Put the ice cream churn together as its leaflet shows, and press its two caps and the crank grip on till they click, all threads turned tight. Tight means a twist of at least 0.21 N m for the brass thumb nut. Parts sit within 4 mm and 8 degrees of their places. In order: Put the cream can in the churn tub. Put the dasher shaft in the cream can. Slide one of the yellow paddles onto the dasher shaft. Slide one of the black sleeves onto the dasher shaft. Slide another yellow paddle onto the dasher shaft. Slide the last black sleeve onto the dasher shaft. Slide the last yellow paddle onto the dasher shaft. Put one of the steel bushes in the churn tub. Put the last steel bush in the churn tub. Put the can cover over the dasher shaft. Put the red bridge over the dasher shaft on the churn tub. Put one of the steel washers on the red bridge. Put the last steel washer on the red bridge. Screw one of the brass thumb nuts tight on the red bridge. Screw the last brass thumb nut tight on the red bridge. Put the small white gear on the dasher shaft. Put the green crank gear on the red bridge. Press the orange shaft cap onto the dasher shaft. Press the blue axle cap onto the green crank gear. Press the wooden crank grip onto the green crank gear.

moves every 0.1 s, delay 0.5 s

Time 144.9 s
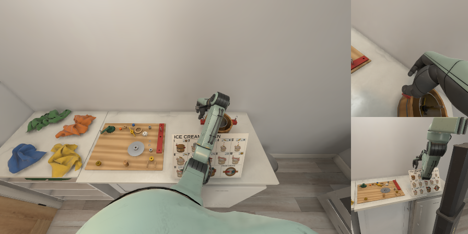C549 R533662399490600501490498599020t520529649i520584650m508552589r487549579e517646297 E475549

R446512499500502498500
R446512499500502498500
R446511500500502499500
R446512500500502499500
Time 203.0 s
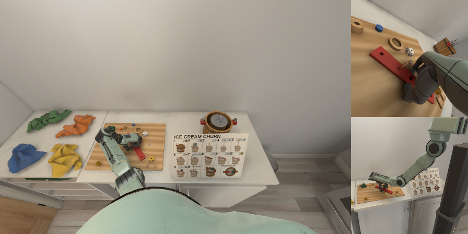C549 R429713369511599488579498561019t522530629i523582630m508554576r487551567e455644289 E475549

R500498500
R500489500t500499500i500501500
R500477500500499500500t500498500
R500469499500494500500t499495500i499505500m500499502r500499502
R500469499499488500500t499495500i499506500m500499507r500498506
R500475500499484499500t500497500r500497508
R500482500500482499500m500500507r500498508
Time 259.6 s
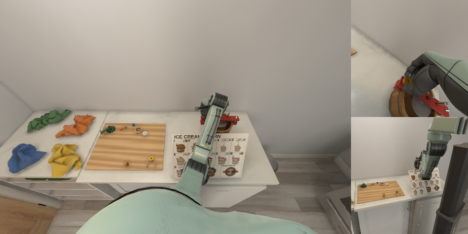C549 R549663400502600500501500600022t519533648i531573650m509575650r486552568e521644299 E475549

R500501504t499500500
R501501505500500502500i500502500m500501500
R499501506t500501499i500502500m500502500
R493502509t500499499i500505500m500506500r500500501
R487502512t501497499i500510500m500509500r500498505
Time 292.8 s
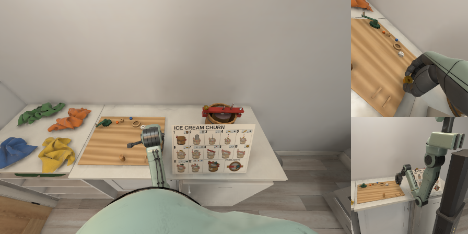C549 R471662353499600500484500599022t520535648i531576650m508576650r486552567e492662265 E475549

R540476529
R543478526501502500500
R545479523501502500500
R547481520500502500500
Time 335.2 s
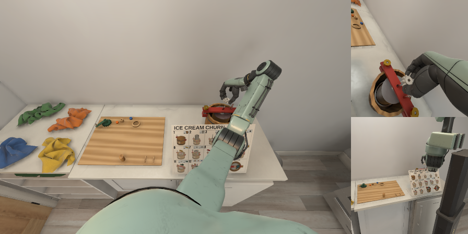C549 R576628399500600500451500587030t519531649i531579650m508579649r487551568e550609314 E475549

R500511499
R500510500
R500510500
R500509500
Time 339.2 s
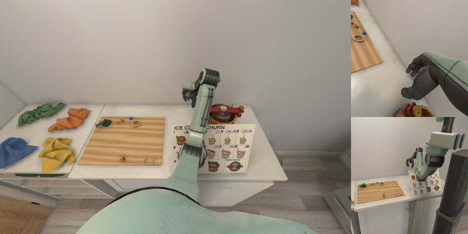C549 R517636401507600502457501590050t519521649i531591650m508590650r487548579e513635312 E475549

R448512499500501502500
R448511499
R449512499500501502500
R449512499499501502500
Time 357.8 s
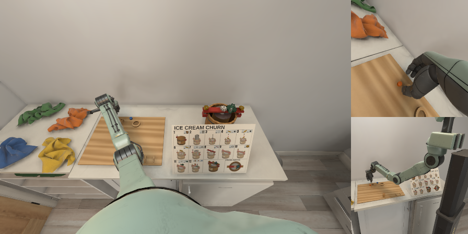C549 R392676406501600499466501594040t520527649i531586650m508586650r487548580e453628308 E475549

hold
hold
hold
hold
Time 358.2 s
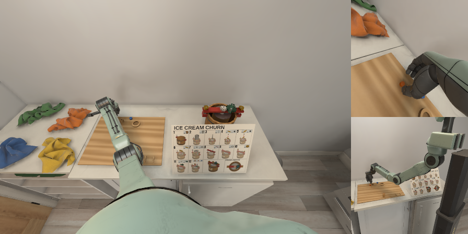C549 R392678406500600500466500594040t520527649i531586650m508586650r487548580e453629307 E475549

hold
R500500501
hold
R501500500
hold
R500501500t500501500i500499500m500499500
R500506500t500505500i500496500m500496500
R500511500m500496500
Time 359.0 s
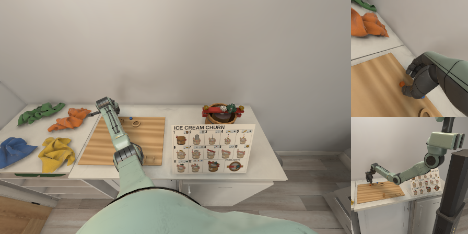C549 R392678406500600500466500594040t520527649i531586650m508586650r487548580e453629307 E475549

R500509500t499504500i500496500m500496500
R500504500t500501500i500499500m500499500
R500508500t500507498i500497499m500497499r500501498
R500515500t500501500i500498500m500499500r500501500
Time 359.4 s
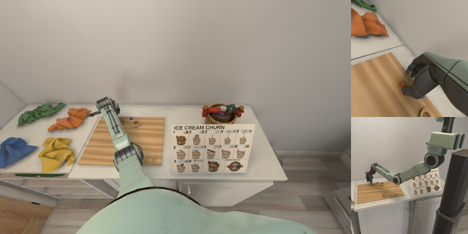C549 R393679406500600500466500594037t520529649i531584650m508584650r487548580e453629307 E475549

R500514500t500505499m500498500r500500499
R500511500t501510498i499496500m500495499r500500497
Rt500498500i500501500m500501500r500499501
Rt499494502i500501501m500502501
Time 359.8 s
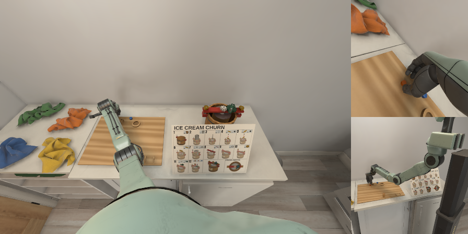C549 R393683406500600500466500594028t520534648i531581649m508581649r487548579e453629307 E475549

Rt499492502r500500502
hold
Rt500502500i500497500m500498500
R500501500t500506500i500494500m500495500
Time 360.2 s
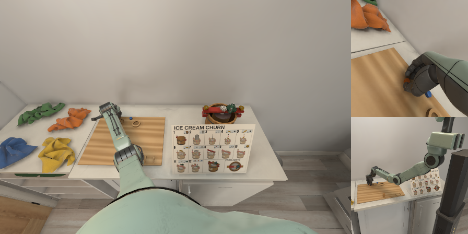C549 R393688406500600500466500594018t520540647i530578649m508577649r487548578e454629307 E475549

Rt500506500i500493500m500495500
R500501500t500505500i500493500m500495500
Rt500505500i500493499m500495500
Rt500505500i500493499m500495500
Rt500500499i500498500m500495500
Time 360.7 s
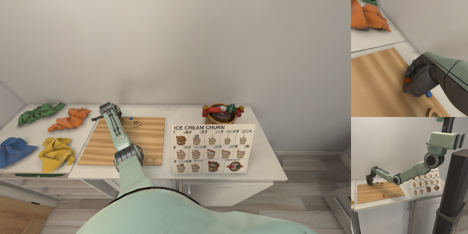C549 R393688406500600500466500594025t519534649i530578650m508579650r487548580e454629307 E475549

Rt501503499i500498499m500499499
Rt501507498i499497499m500499499r500500499
Rt501512497i499495498m500498498r500500496
Rt501509498i499496499
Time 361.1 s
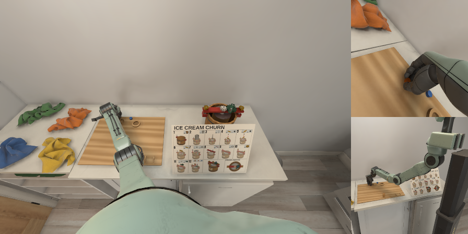C549 R393688406500600500466500594011t519540649i531569650m508572650r487548580e453629307 E475549

Ri499495498r500500496
Rm500496499r500500497
R500498500r500500497
R502489500r500501497
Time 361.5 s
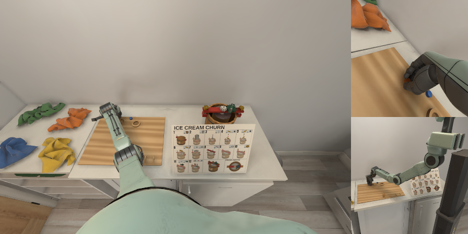C549 R393688406500600500466500594010t519541649i531569650m508571650r487548579e454629307 E475549

R507479500500501500500
R523477499500503499500r500501497
R540479499500504498500t501509497m500496498r500501497
R549482500500505498500t501510497i499495498
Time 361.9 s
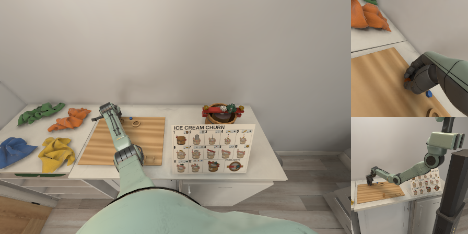C549 R393688406500600500466500594009t519541649i531568650m508571650r487549574e454629307 E475549

R550482500500506498500t501511497i499494498r500501498
R550483500500506498500r500502499
R550483500500505498500t501510497
R550482500499505498500
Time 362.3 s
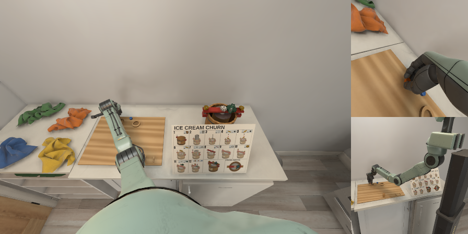C549 R400680406501600500468500595009t519541649i531568650m508571650r487550570e458634305 E475549

R550481500499505498500
R550480501499505499500
R550480500499504499500
R550480500499504499500
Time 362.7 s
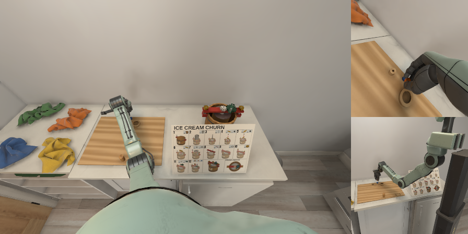C549 R421672406503600502476499597008t519542649i531568650m508571650r487552568e468640302 E475549

R549480500499504500500
R549479500499504500500
R549478500499504501500
R549478500500504501500
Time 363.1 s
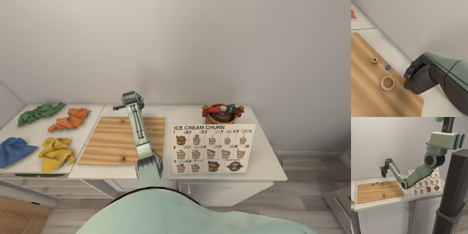C549 R443663406504600501483499599008t519542648i531568650m508571650r487552568e476642303 E475549

R549478500500504501500
R549479500499504501500
R549480499499504500500t501507499i499496499
R550481499499504500500
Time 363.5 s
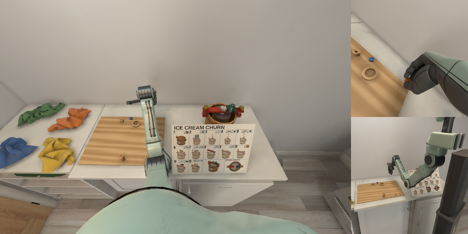C549 R464654406503600501489500599008t519542648i531568650m508571650r487552568e485642305 E475549

R550482498500504501500t501507498m500497499r500499500
R550484498500504501500
R550485497499504500500
R551486496499504500500
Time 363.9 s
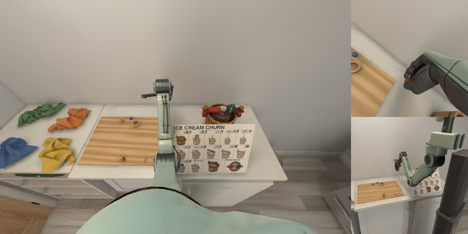C549 R486644406501600500495500600008t519542648i531568650m508571650r487552568e495640309 E475549

R551488496500504500500
R551490496500504500500
R552490495500504499500t500509498i498494498m499496498
R551490495500503499500t500510497m499495498
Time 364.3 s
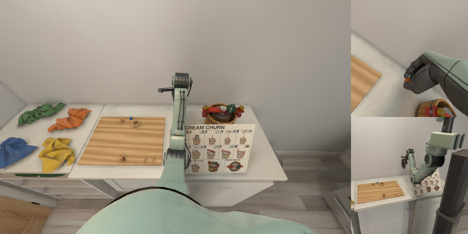C549 R508637405500600500501500600009t520542649i531569650m508571650r487551568e506636312 E475549

R551491495500503500500t501510497
R551490495500504500500
R552491495500504499500
R551491495500504499500
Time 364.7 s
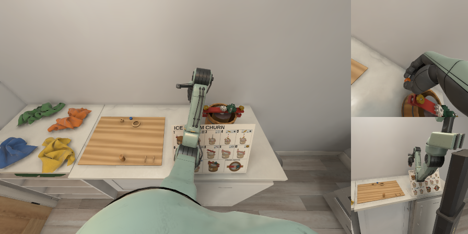C549 R530632403500600500507500600009t520542649i531569650m508571650r487551568e518633313 E475549

R549492495500504500500
R542498496501503500500
R531506497501502499500
R516513498
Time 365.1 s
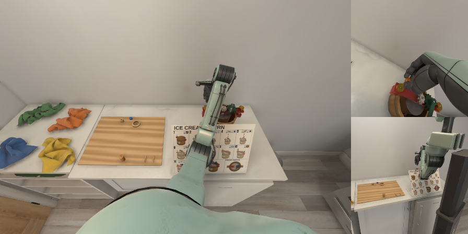C549 R553627401500600500512501599008t519542649i531568650m507570650r487551568e530627313 E475549

R505514499
R499509500
hold
hold
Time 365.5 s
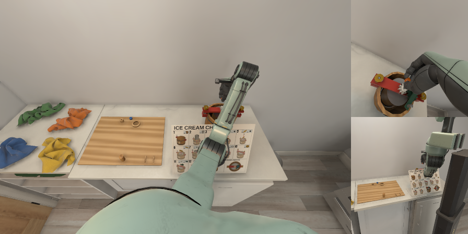C549 R573626399499600500517500599008t519542649i531568650m507570650r487551568e539623312 E475549

hold
hold
hold
hold
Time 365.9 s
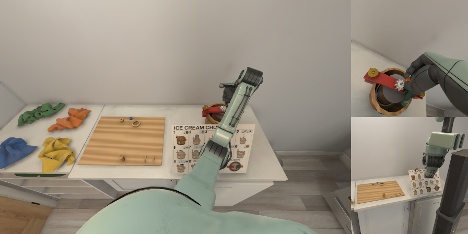C549 R576630399500600500518500598008t519542649i531568650m507570650r487551568e539625310 E475549

hold
R499506499
R499512499501500500500
R499513499t500510497
R499510499501500500500
R499508500t500508498m500497499
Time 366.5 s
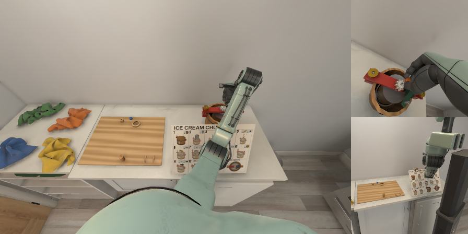C549 R576630399500600500518500598008t519542649i531568650m507570650r487551568e539625310 E475549

R500508500t500506498i499495498
R500508500
R500507500
hold
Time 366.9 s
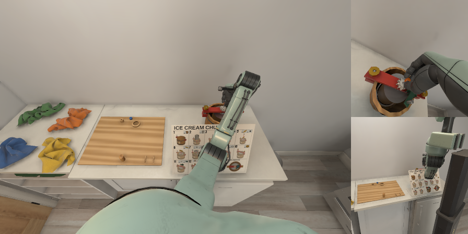C549 R576635398500600501518499598008t519542649i531568650m507570650r487551568e538628308 E475549

hold
hold
R500501499t501513497i499494498m500495498r500500501
R500503500t502520494i498490497m500491496
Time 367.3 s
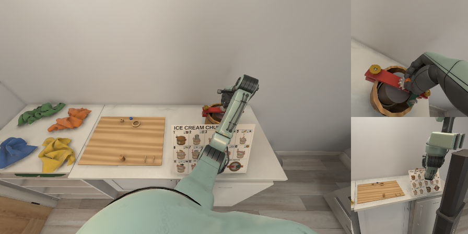C549 R575638399500600501518499598009t518541649i531568650m507571650r487551568e537630307 E475549

R500504500t503522492i498489496m500490495
R499505500i498488495m500489495r500500499
R499507500t503524491i497487495m500488495
R500509500t503527489i497486494m499487494
R500509500t504530488i497485494m499486494
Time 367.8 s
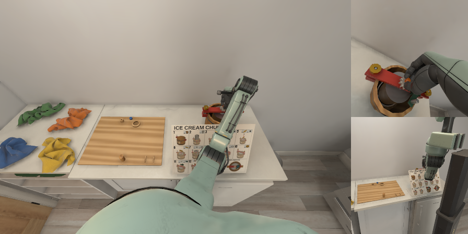C549 R575639398500600501518499598008t518542649i531568650m508571650r487551568e537630306 E475549

Rm499486493
R500505500i496485494
R500502500
R500499500
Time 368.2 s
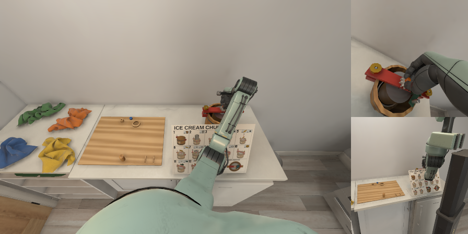C548 R576640399501600502518498598006t519543648i531567650m508570649r487551568e537631306 E475549

R500496500
R500494500t504526490i496486494m499487494
R500493500t503520493i497489496m500490496r499501499
R499493500
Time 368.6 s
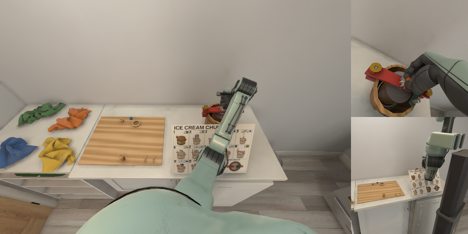C549 R576640399501600502518498598005t519544648i532566650m508570649r487551567e537630306 E475549

R499493500t503522492i497487495m500489495
Rt504525490i497486494m499487494r500500501
Rt504528488i496484493m499486493
R500496499t504529488m499485493
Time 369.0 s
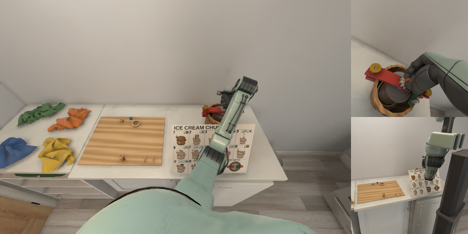C549 R575639398500600501518499598006t519544648i531567650m507570649r487551567e537630307 E475549

hold
hold
R500499499
R500502499
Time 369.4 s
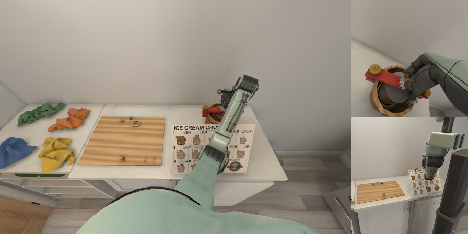C549 R575638398500600501518499598006t519543648i531567650m508570650r486552567e537629307 E475549

R499503499
R499504499
hold
Rt504526490i497485494m500487494
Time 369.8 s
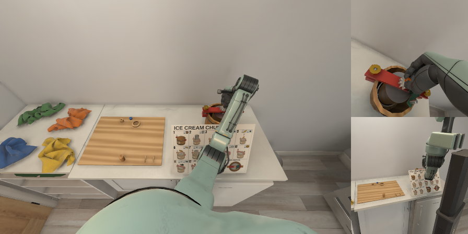C549 R575638398500600501518499598006t519544648i531567650m507570649r486552568e537629307 E475549

Rt504528489
Rt503521492i497488495m500489495r500500499
Rt503520493m500490496
Rt502515495i498491497m500492497
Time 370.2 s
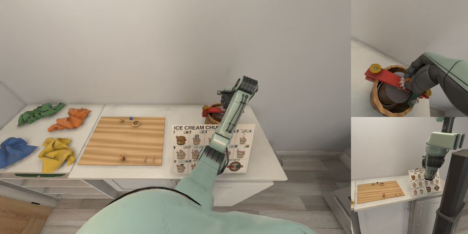C549 R575639398500600501518499598006t519544648i531567650m507570649r486552568e537630306 E475549

Rt501506499i500497499m500497499r500500501
R500498500t500501500i501500500m500500499r500500501
Rt500500499m500501500
Rt500500499i499501499
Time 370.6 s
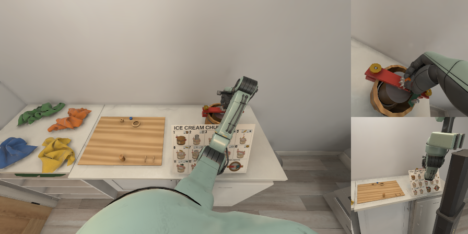C549 R575639398500600501518499598006t519543648i531567650m508570649r486552567e537630306 E475549

Rm500501500
R499497499t500498500i499503500m500503500
R496488500t500494500i500508500m500507499r500498503
R490481501t500491500i500512500m500510499r501497507
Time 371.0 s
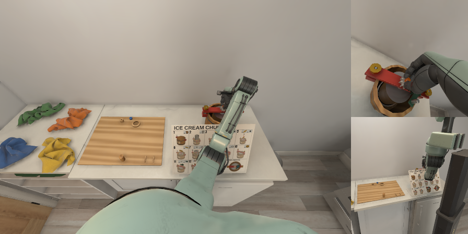C549 R575639398500600501518499598009t519542649i532568650m508571650r486552568e537630307 E475549

R472486505499499500500t501492500m500508500r501497508
R454497508498498500500m500503500r500499507
R445503510498497500500r500500505
R444503509498497501500m500499500r500500503
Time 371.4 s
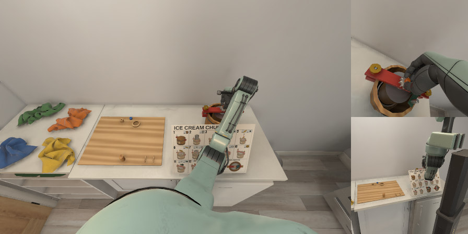C549 R575638398500600501518499598014t519540648i531571650m508574650r486552568e537629307 E475549

R446502509498498501500
R446503509498498501500
R446503509498498500500
R445503509498498500500
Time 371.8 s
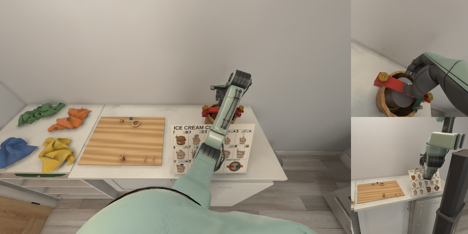C549 R561634401500600500516500599032t520531648i531582650m508583649r487549577e529630311 E475549

R445503509498497501500
R446503509498497501500
R446504510498497501500
R446505510497497500500
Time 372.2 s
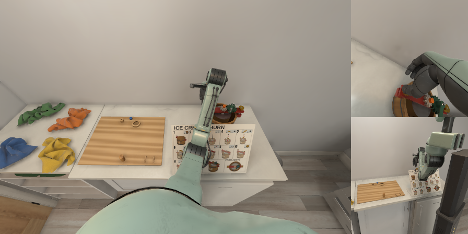C549 R537635405500600497512503599032t520531648i531582650m508582649r487549579e516632313 E475549

R446506509497496500500
R446508508497495501500
R447512508497494501500
R448516507497494501500
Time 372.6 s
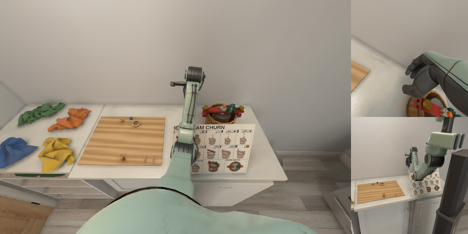C549 R513637409500600494509506599032t520531648i531582650m508582649r487549579e504632316 E475549

R449519506498495501500
R449521504500495501500
R449522502502495501500
R450523501503496501500
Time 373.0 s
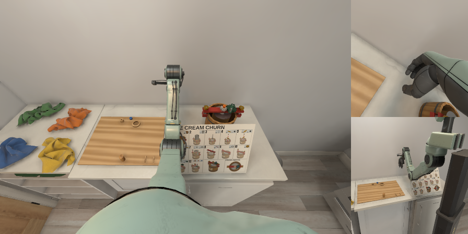C549 R489640412500599489502511599032t520531648i531582650m508582649r487549579e493629319 E475549

R450523501504497500500
R450523501505497500500
R450523500505497501500
R451524500505497501500
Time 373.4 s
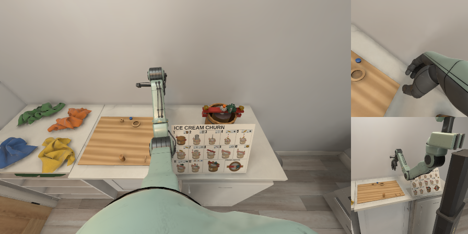C549 R466648415500599486494514599032t520531648i531582650m508582649r487549579e483629318 E475549

R450524500505497501500
R451524500505497501500
R458524500504498501500
R468524500504498500500
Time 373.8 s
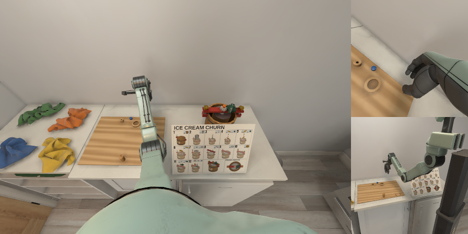C549 R444659415501600491489509599032t520531648i531582650m508582649r487549579e473631314 E475549

R483521500
R495517501
R501510501
hold
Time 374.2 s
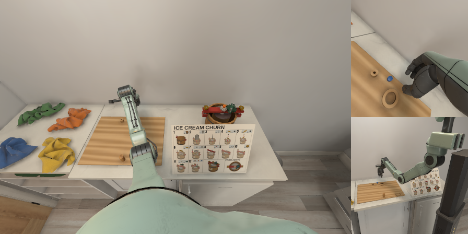C549 R422669416500600497484503599032t520531648i531582650m508582649r487549579e464631311 E475549

hold
hold
hold
R501506500
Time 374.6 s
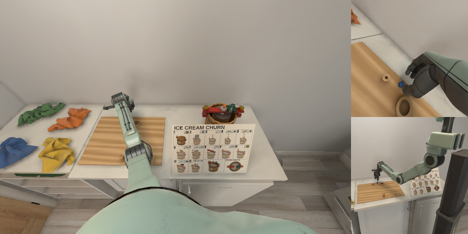C549 R416678416501600500483500598032t520531648i531582650m508582649r487549579e462631310 E475549

R501513500
R500518500
R499517500
R500514500
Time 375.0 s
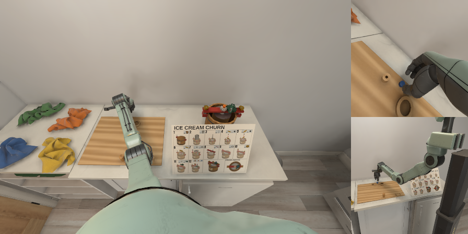C549 R416678416500600500483500599032t520531648i531582650m508582649r487549579e462631310 E475549

R500510500
R500505500
hold
hold
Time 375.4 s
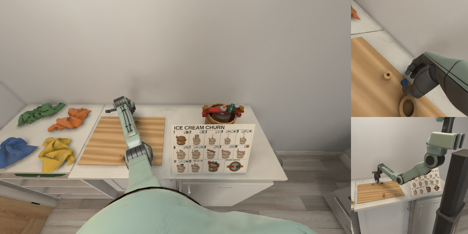C549 R416685416501600500483500598032t520531648i531582650m508582649r487549579e463632309 E475549

hold
Rt500503500i500497500m500497500
R500501500t500504500i500496500m500496500
Rt500504500i500496500m500496500
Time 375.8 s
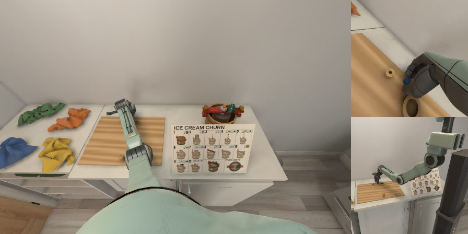C549 R416688416500600500483500599032t520531648i531582650m508582649r487549579e463632309 E475549

Rt500503500i500496500m500496500
Rt500503500i500496500m500496500
Rt500503500i500495500m500496500
Rt499503500i500495500m500496500
Rt499503500i500495500m500496500
Rt500499500i499495500m500496500
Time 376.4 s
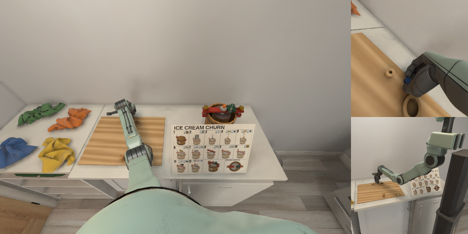C549 R416688416500600500483500599024t520535648i531578650m508577649r487549579e463632309 E475549

Rt501503499i499499499m500500499
Rt501508498i499499499m500499499r500500498
Rt501512497i499498499m500498499r500500496
Rt501510498i499496499m500496499
